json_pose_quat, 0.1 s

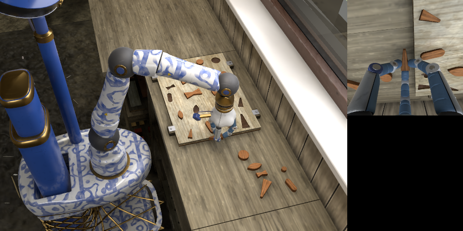R 462 -119 856, 0 0 -100, 58 81 0, 16, tips 0 -16 146, 14 7 146, -15 8 146. Base. Camera 90 -921 1943, 16 64 -75, 97 -25 0
{"arm": {"position": [0.462, -0.119, 0.856], "rotation": [0.002, -0.307, -0.952, -0.001], "gripper": 0.016, "thumb": [0.000, -0.016, 0.146], "index": [0.014, 0.007, 0.146], "middle": [-0.015, 0.008, 0.146]}, "base": [0.000, 0.000, 0.000]}

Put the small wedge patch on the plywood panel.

{"arm": {"position": [0.480, -0.099, 0.862], "rotation": [0.001, -0.408, -0.913, -0.002], "gripper": 0.002, "thumb": [0.000, -0.012, 0.145], "index": [0.008, 0.003, 0.143], "middle": [-0.011, 0.007, 0.145]}}
